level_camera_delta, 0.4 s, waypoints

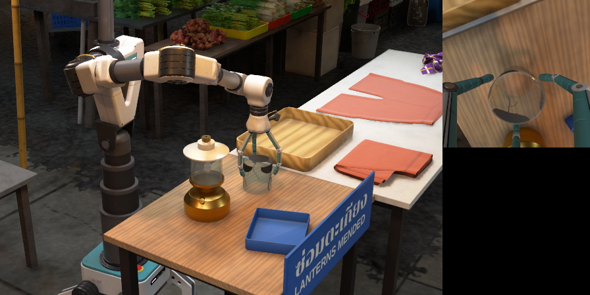R 121 1017 2047, 0 100 0, 12 0 -99, 110, tips 0 -61 200, 53 31 199, -54 31 200. Base. Camera 1092, 0 42 91, 100 0 0

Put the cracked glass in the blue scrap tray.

R501494500500500500467t500525498i471484497m529484497 B500500500
